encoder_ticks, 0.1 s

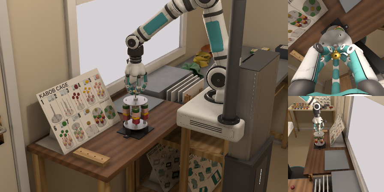R joints -10 7 124 0 49 -169, 468 76 1078, 0 0 -100, -100 1 0, 22, tips 0 -20 146, 19 -6 147, 11 15 147, -12 15 147, -19 -6 147. Torso joints 754. Base. Camera -640 1687 1918, 50 -76 -41, -84 -55 0
1930,2131,3456,2049,2606,127,22,0,-20,146,19,-6,147,11,15,147,-12,15,147,-19,-6,147,754,0,0,2048

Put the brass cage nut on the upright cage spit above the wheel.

1929,2135,3457,2049,2601,128,8,0,-15,144,9,-3,142,5,7,142,-7,7,143,-10,-2,142,754,0,0,2048
